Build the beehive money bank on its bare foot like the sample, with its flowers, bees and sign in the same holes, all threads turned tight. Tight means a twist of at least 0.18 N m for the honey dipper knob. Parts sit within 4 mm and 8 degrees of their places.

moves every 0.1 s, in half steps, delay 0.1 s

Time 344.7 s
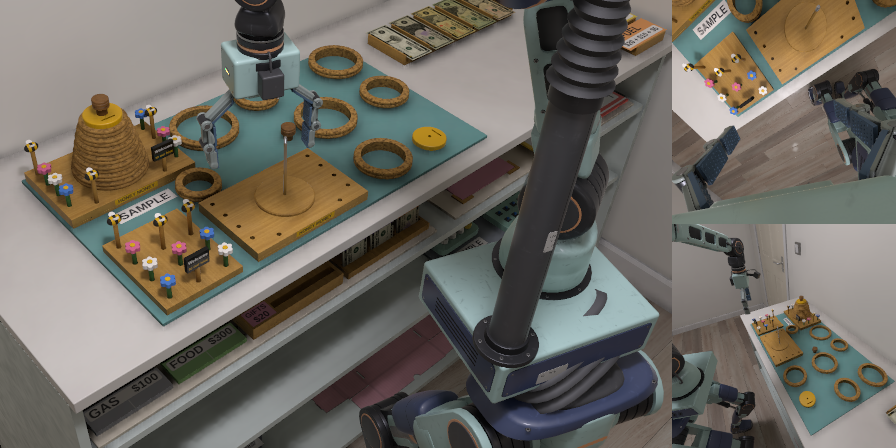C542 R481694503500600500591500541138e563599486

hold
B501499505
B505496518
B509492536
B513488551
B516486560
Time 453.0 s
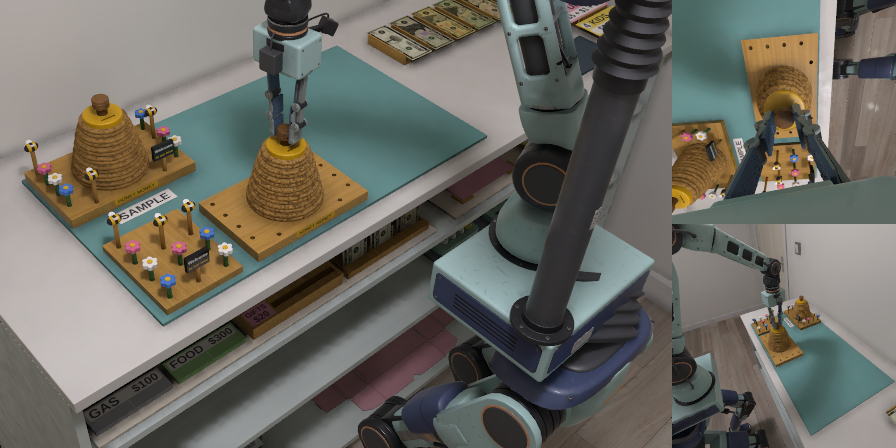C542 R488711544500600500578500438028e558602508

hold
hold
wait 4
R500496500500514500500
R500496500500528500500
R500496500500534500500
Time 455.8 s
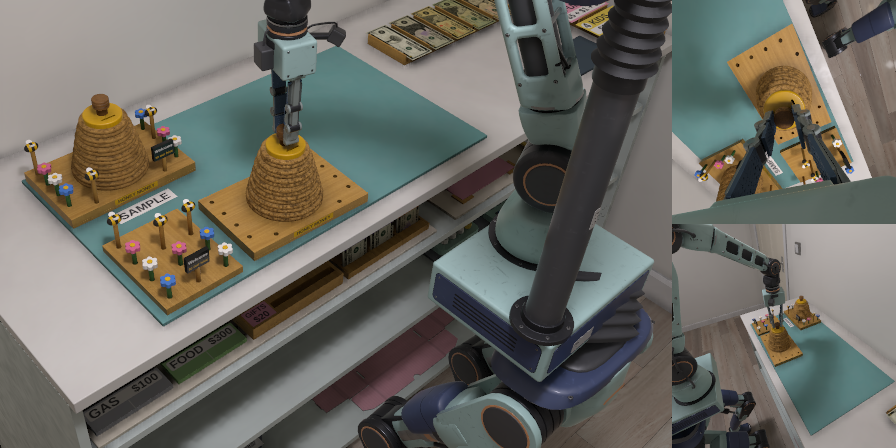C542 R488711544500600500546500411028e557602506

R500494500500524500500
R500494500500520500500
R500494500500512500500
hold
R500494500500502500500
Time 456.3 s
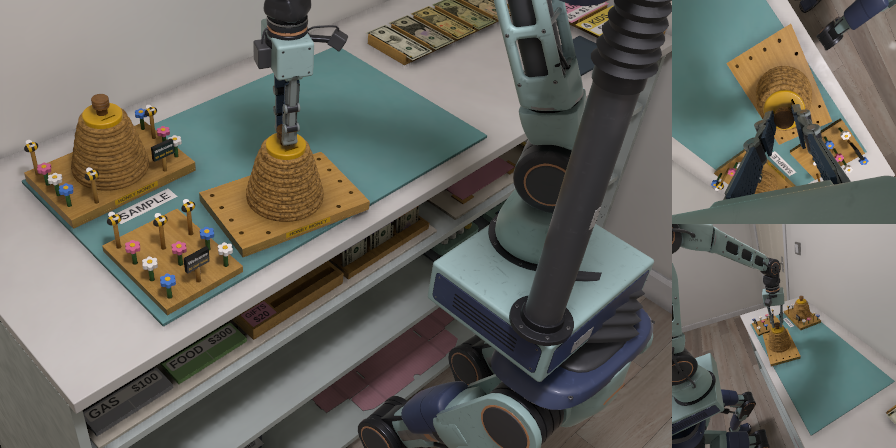C542 R488711544500600500533500406028e557602506

hold
R500494500500502500500
R502494499500512500500
R502494499500524500500
R502494499501532502500
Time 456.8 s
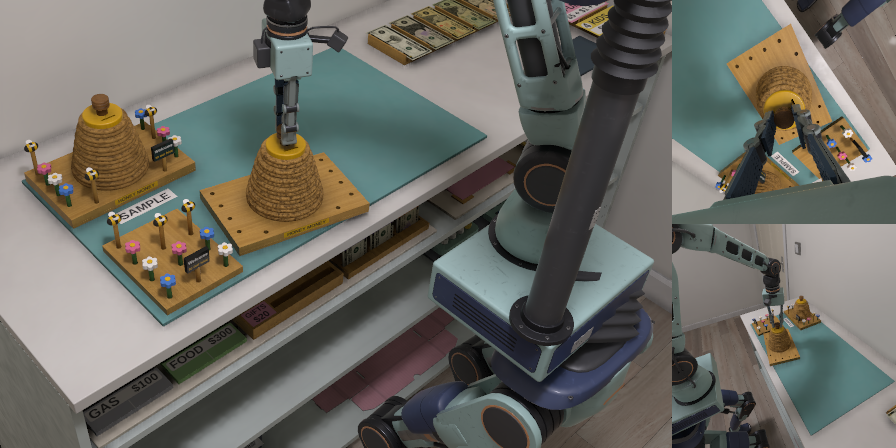C542 R488711544501600500525500403028e557602506

R500494500501530502500
R500494500500518500500
hold
hold
R500494500500514500500
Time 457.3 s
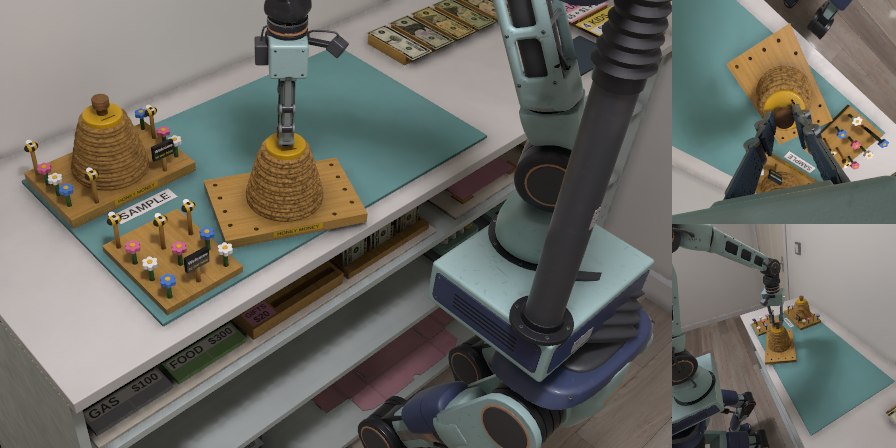C542 R488711544500600500510500401028e557602505

R500494500500528500500
R500494500500532500500
R503494501500530500500
R502494499500518500500
R502494499500506500500
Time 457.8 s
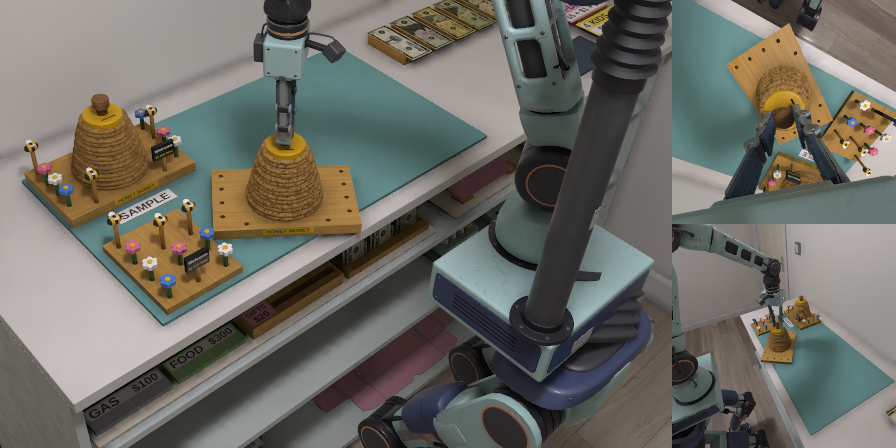C542 R488711544500600500486500401028e557602505

hold
R500494500
R500494500500502500500
R500494500500514500500
R500494500500526500500
R502494499500530500500
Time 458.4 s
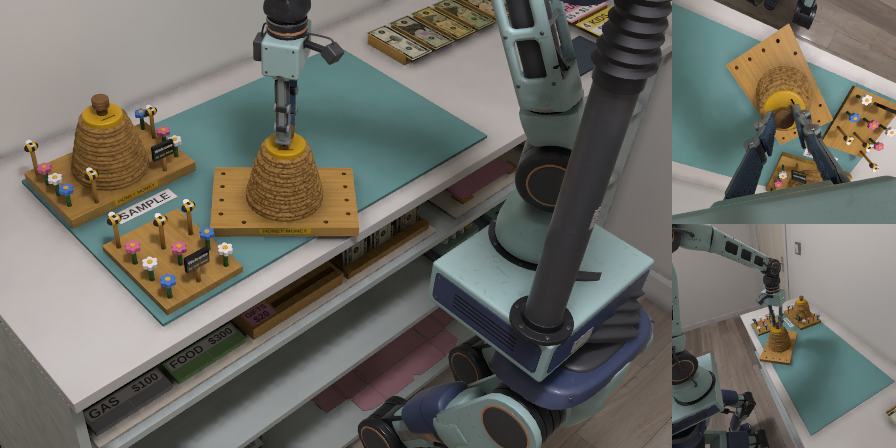C542 R488711544500600500476500403028e556602504

R502494499500530500500
R502494499500518500500
hold
R500494500
hold
R500494500501500502512
hold
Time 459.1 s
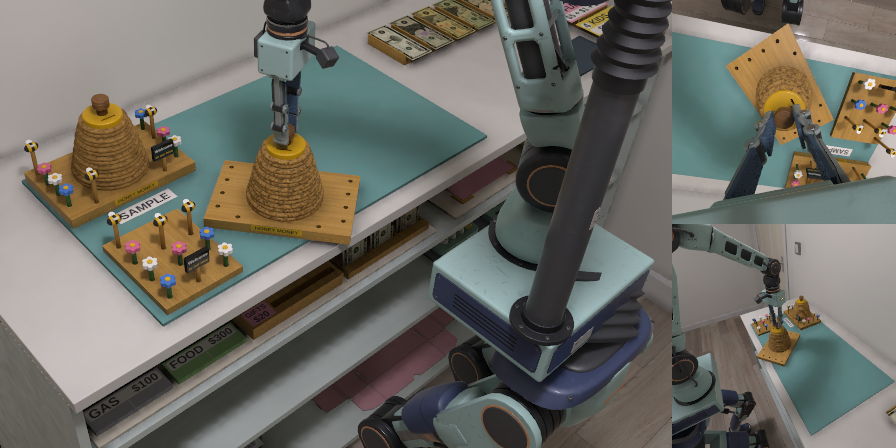C542 R488711544500600500463500407028e556602504

hold
hold
R502502499499494498500
R502502499499456498500
R500502500500414500500
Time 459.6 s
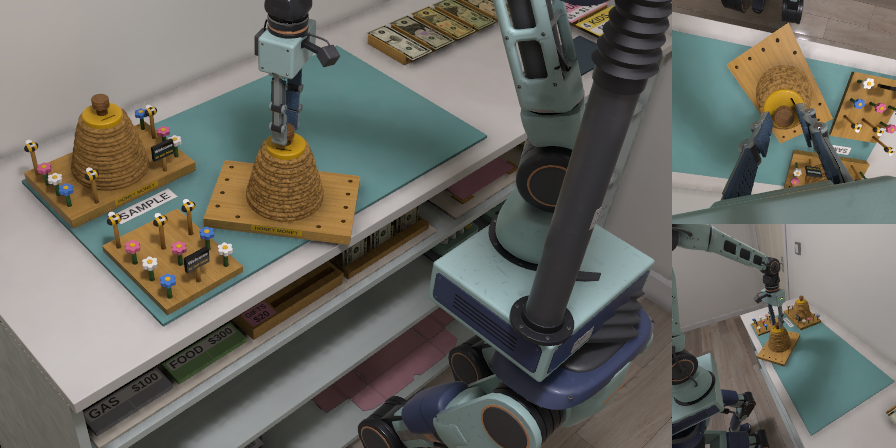C542 R488710544500600500469500405040e557602504

R499500498500396500500
R500500500500394500500
R500500500500390500500
R502500499500398500500
R502500499500438500500
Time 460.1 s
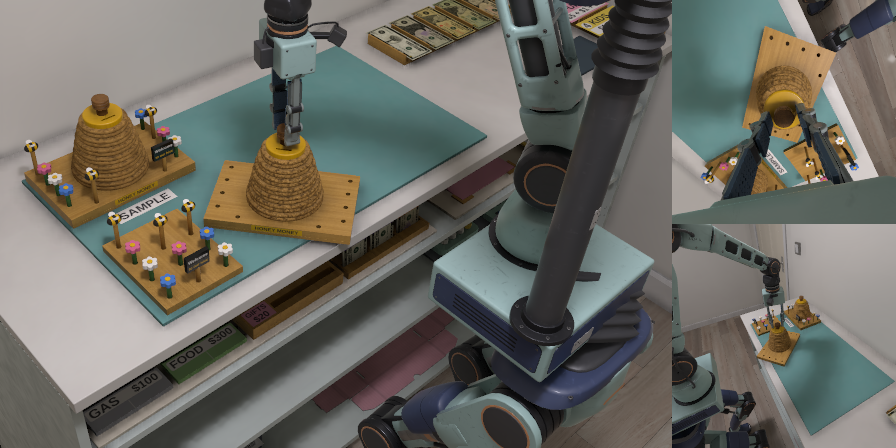C542 R488710544500600500561500421040e558601507

R500500500
hold
R500500500500500500478
R500500500
hold
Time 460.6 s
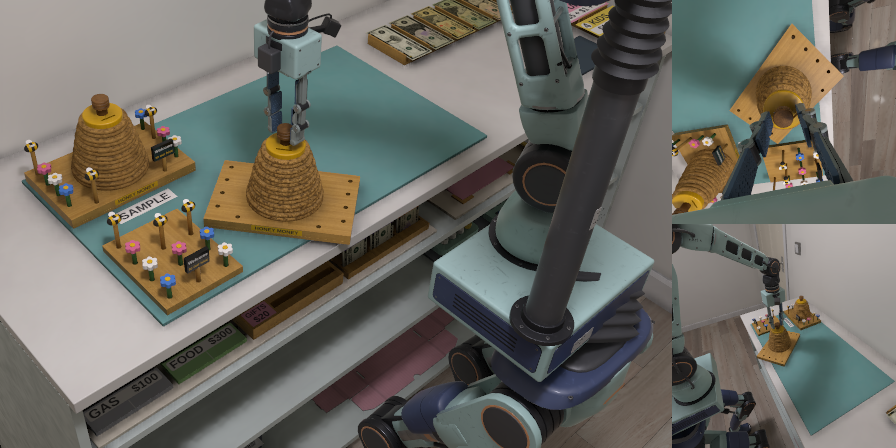C542 R489710544500600500575500433036e558601507

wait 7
R500502500
R500504500
hold
hold
R500504500500514500500
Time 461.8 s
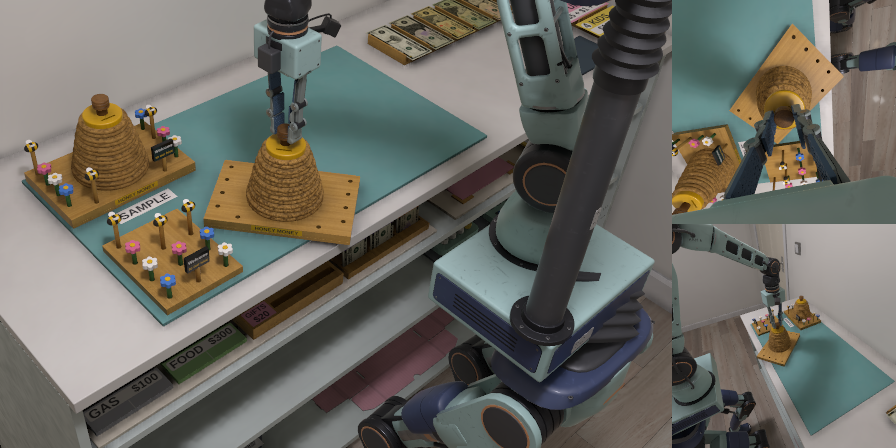C542 R488710544500600500575500433028e558602507

R500504500500528500500
R500504500500536500500
R500504500500534500500
R500502500500522500500
hold
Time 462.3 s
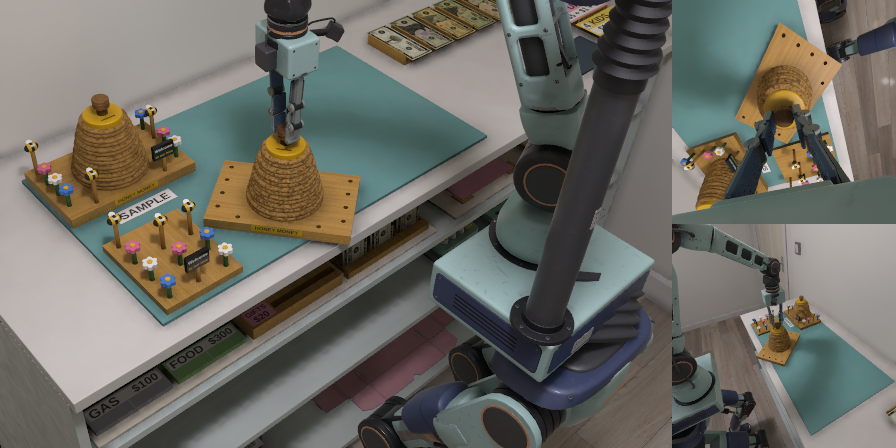C542 R488710544500600500558500419028e558602506

hold
R502496499500502500500
R502490499500500500500
R503486501500496500500
R501482502498492501500
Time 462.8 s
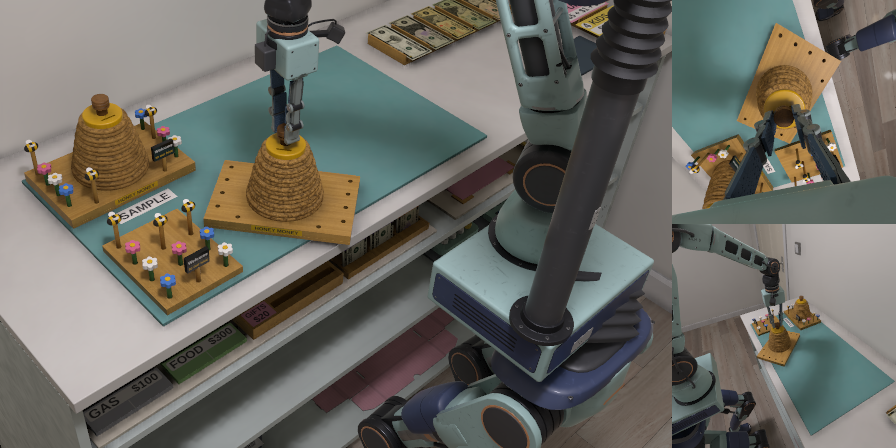C542 R489710544500600500557500418028e558601506

R499484503500486500500
R500490500500484500500
R500486500500482500500
R500486500500482500500
R501490502501482502500
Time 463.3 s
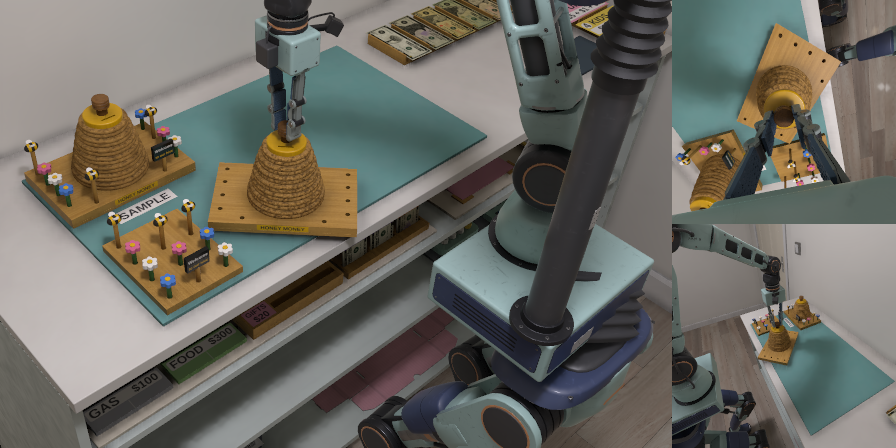C542 R488708544500600499569499427028e559601507

R503494501501482502500
R503492501500484500500
R503492501501482497500
R501494502500482500500
R501494502501482502500
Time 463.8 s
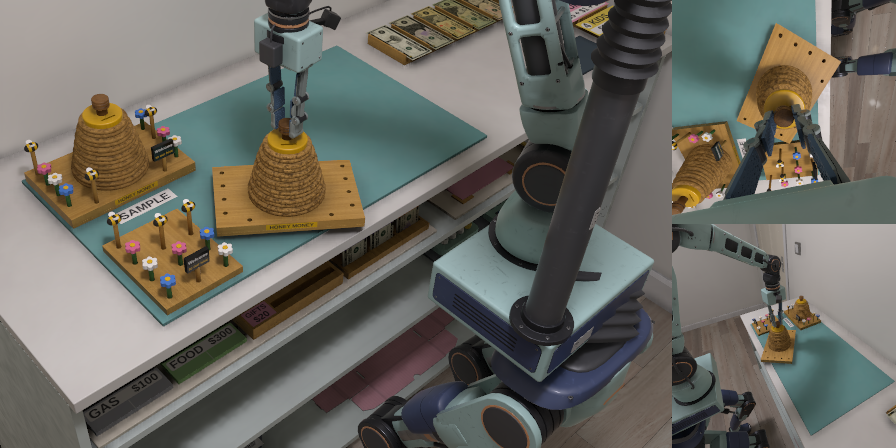C542 R489708545501600500580499440028e559601507

R503492501500484500500
R503492501500484500500
R502494499500482500500
R500494500500482500500
R502494499500482500500
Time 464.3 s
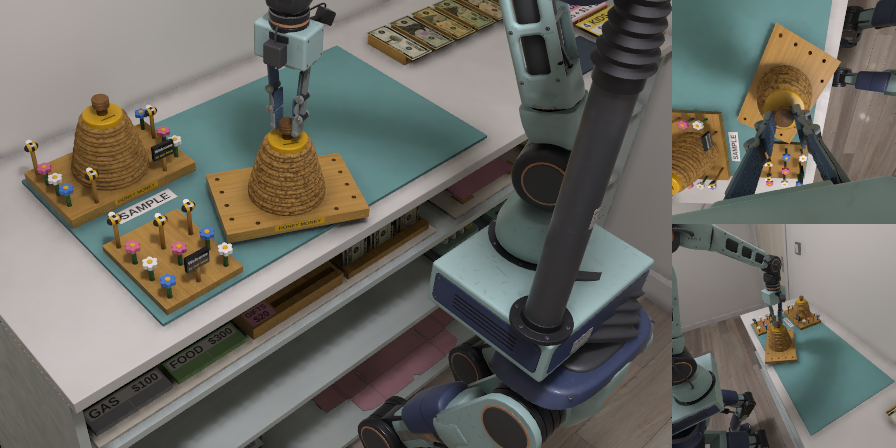C542 R489708545500600500589500455028e559601508

R501494502500482500500
R503492501500482500500
R503492501500484500500
R503494501500484500500
R501492502501482502500
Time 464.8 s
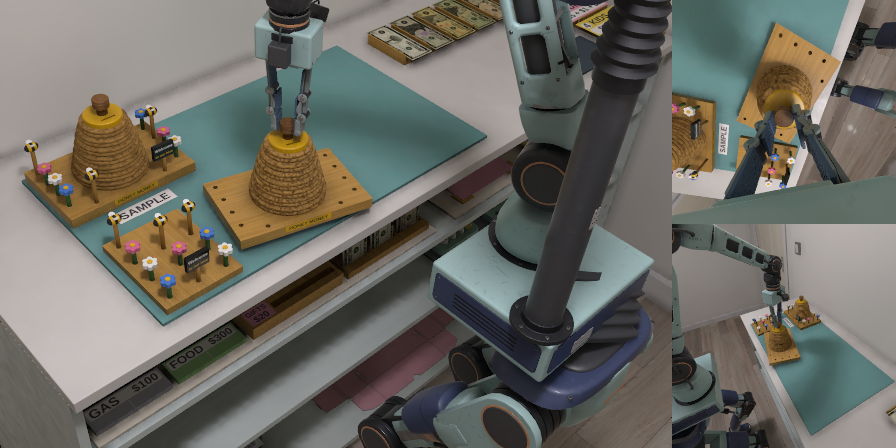C542 R489708545500600500595500470028e560601508

R503492501500482500500
R503492501500482500500
R503494501500482500500
R500496500502484499500
R500498500502490499500
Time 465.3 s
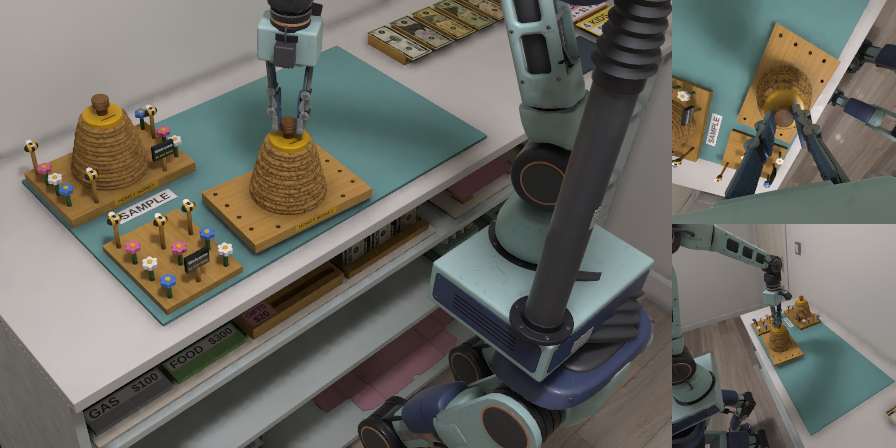C542 R489708546500600500599500487028e560601509

R502500499500496500500
R502500499
R502502499500500500500
R500504500
R500502500
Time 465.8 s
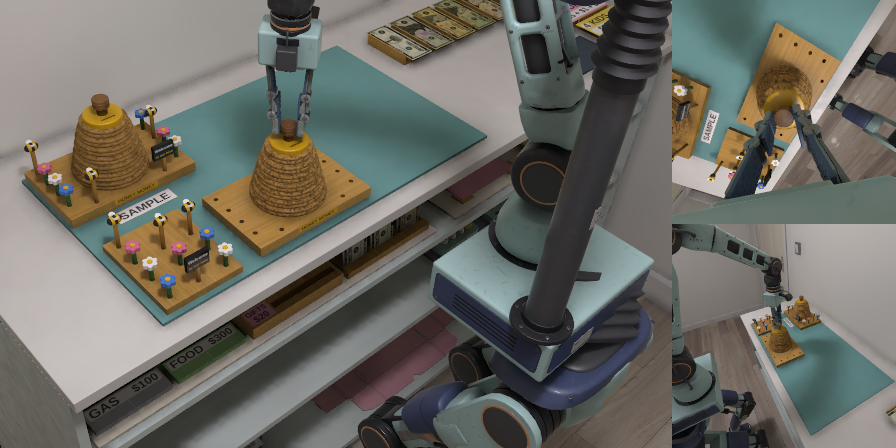C542 R489710546500600500600500491028e559601509

R500500500
hold
R500500500500510500500
R500500500500518500500
hold
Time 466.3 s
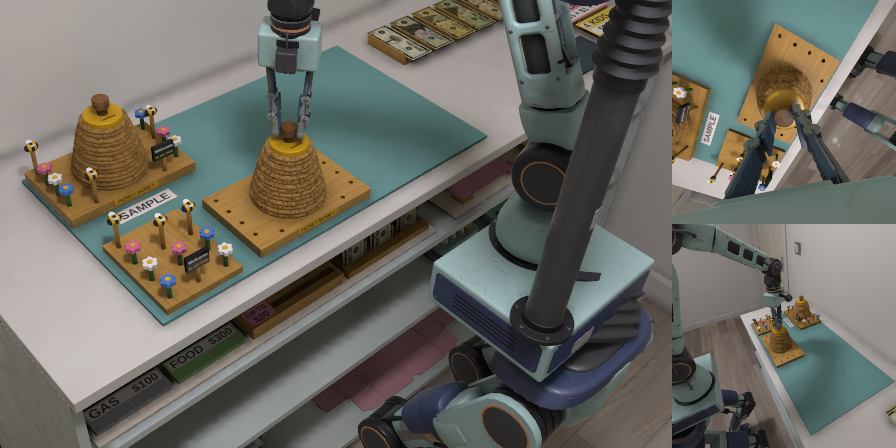C542 R490710546500600500599500486028e559601509

R500500500500508500500
hold
hold
R500494500500500500500
hold
hold
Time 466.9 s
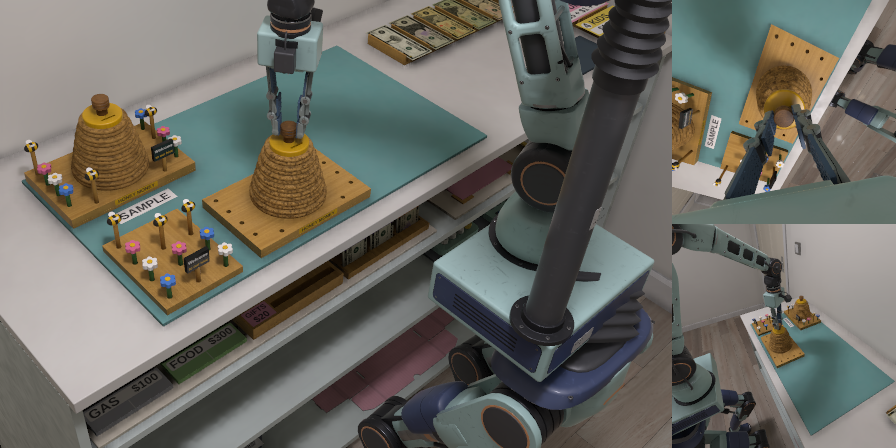C542 R490710546500600500599500484028e559601509

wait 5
R500494500500500500514
R500500500
hold
hold
R502502499
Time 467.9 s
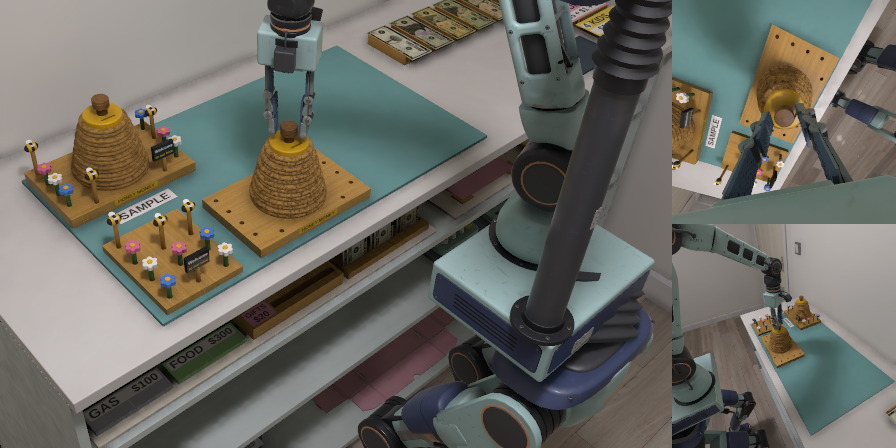C542 R489710546500600500599500484042e559601509

R502492499500502500500
R499478498500504500494
R495460493500502500500
R490448487500498500500
R473468472500492500500
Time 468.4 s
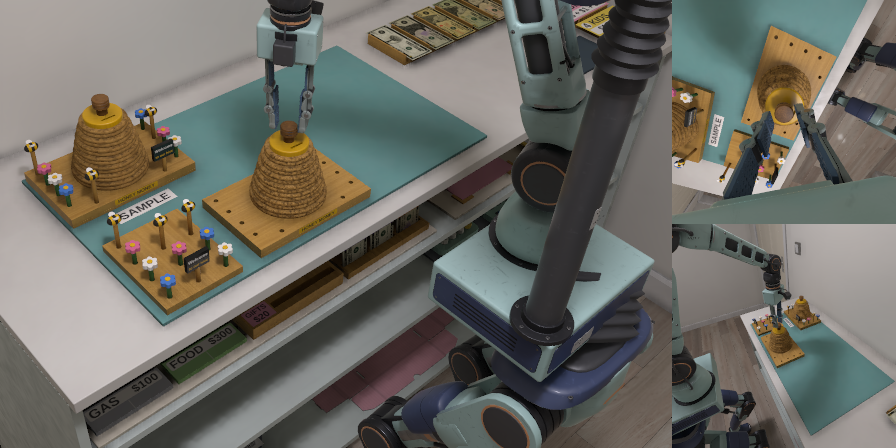C542 R489704545500600500598500483036e561600507

R454510452500486500500
R440538439499484498500
R437544433498484501500
R440542434498484501500
R440542434500484500500
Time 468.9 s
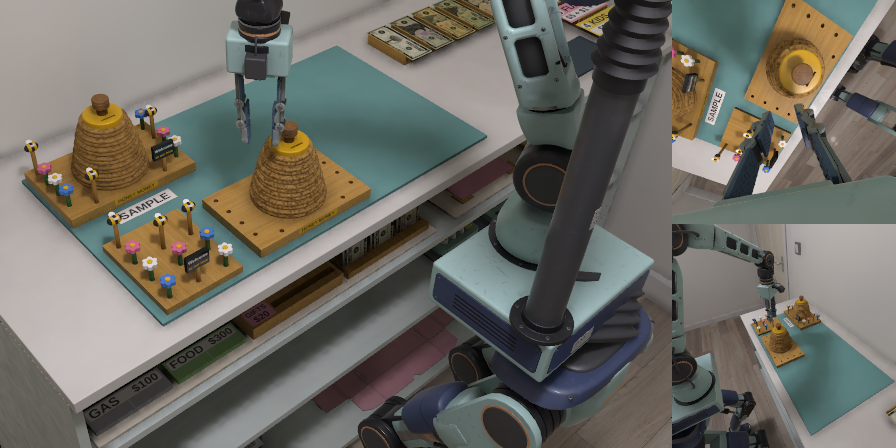C542 R475708531500600500600500496036e551604507

R439542437501484502500
R438542435499482503500
R438542435499482503500
R439542437500484500500
R441540436500484500500
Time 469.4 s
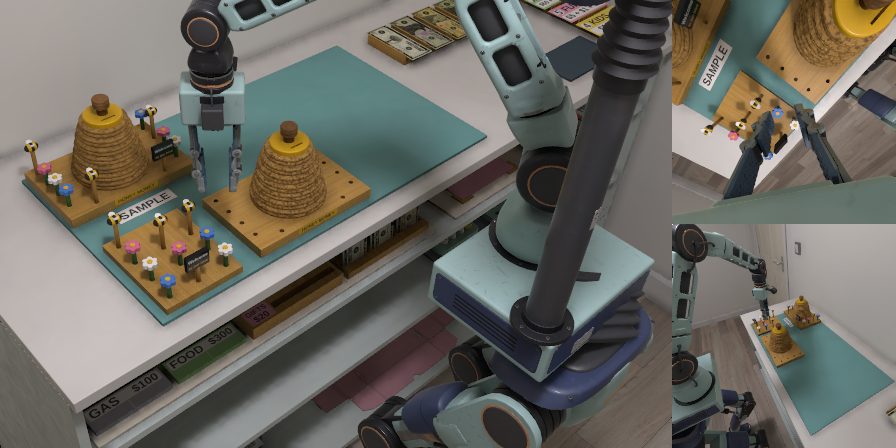C542 R459720513500600500599500512036e535613505

R444538439501484502500
R457536455499488503500
R477534475
R490526491
R497510497501500502500
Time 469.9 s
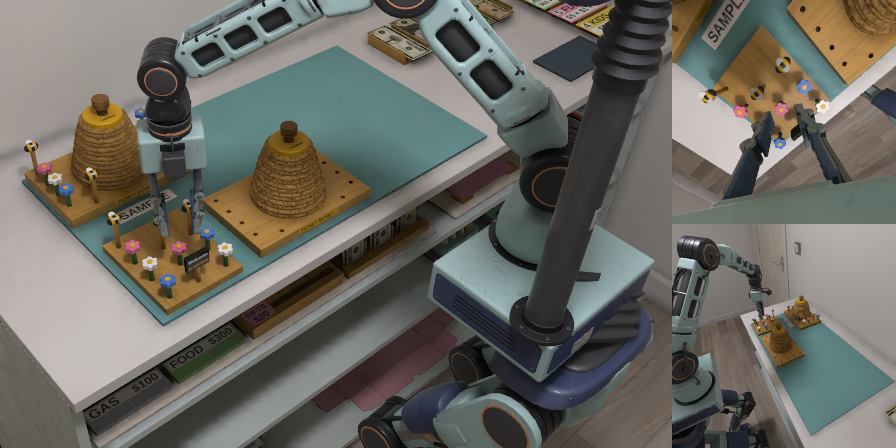C542 R448730501501600500598499521036e526621502

hold
hold
hold
R501500502
hold
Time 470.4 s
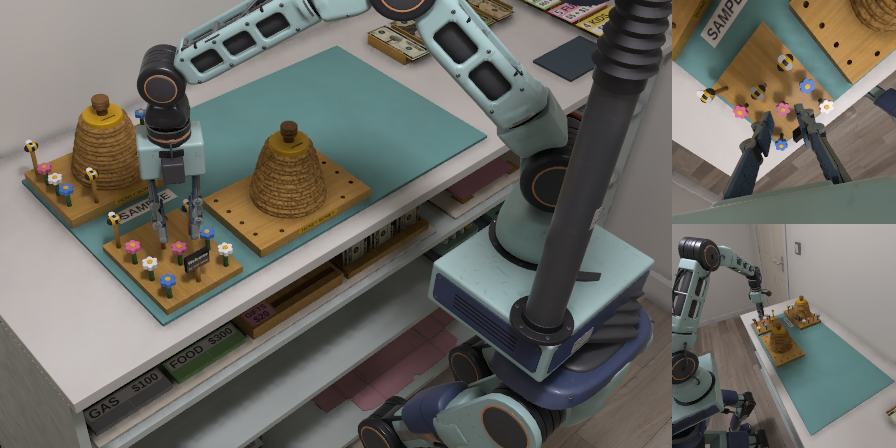C542 R447731501500600500598500521036e526621502

R501500502
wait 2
R500502500
R498518501
R497534499
R497540499
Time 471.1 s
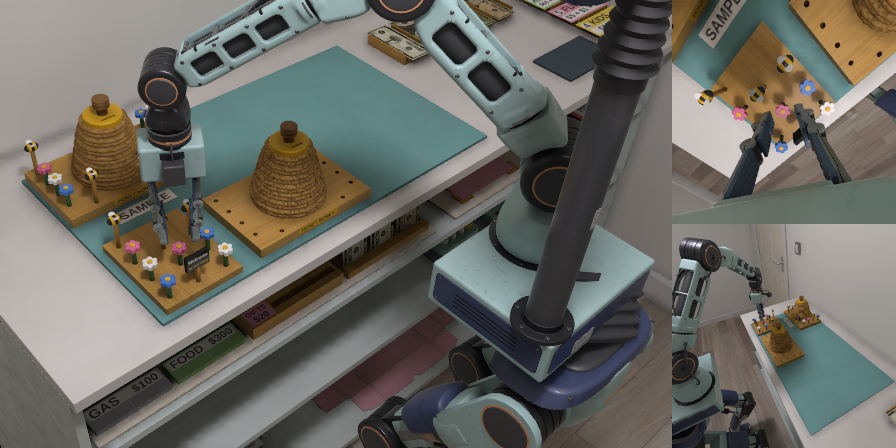C542 R447734501500600500598500521036e524622502

R499534498
R500520500
hold
hold
R500500500500500500476
hold
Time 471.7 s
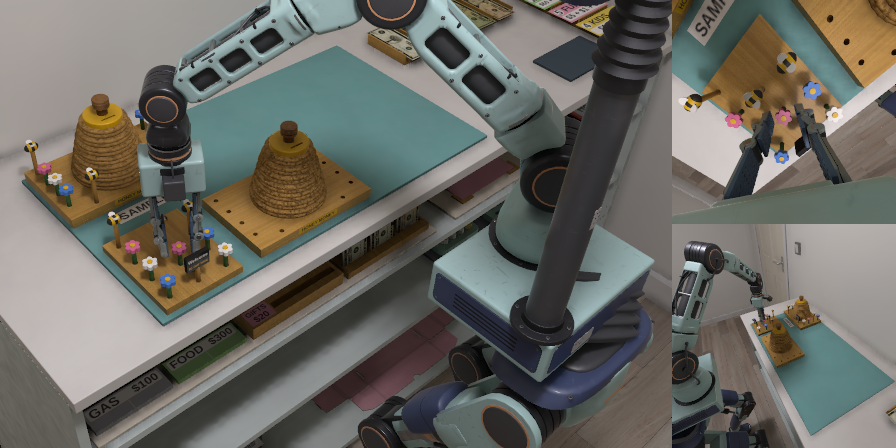C542 R447739501500600500598500521036e523624502

hold
hold
hold
hold
hold
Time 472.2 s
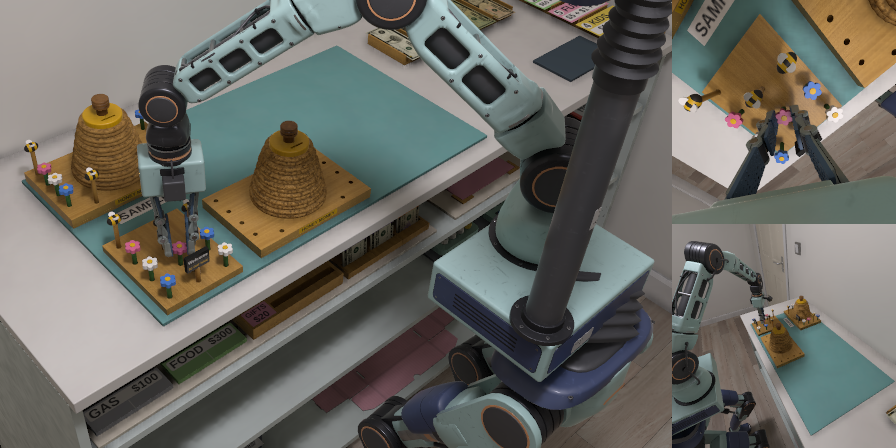C542 R447739501500600500598500521022e523624502

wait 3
R499500498
hold
hold
R500484500
R500464500
R500444500
